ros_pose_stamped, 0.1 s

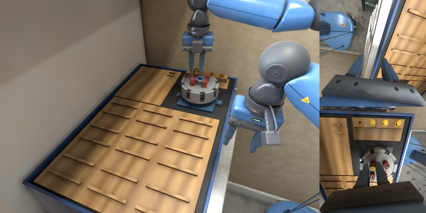R 655 -27 118, 0 0 -100, -91 -41 0, 22. L 426 189 81, 13 -1 -99, 96 25 13, 52. Base. Camera 384 557 476, 47 -61 -64, -82 -57 -6
right_pose: {position: {x: 0.6554, y: -0.0274, z: 0.1178}, orientation: {x: 0.839, y: -0.544, z: 0.000, w: 0.002}}
right_gripper: {position: 0.0220}
left_pose: {position: {x: 0.4261, y: 0.1894, z: 0.0815}, orientation: {x: 0.611, y: 0.789, z: 0.036, w: 0.057}}
left_gripper: {position: 0.0515}
base: {forward: 0.0000, left: 0.0000, turn_left: 0.000}

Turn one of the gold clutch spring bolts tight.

right_pose: {position: {x: 0.6547, y: -0.0273, z: 0.1184}, orientation: {x: 0.942, y: -0.337, z: -0.002, w: -0.002}}
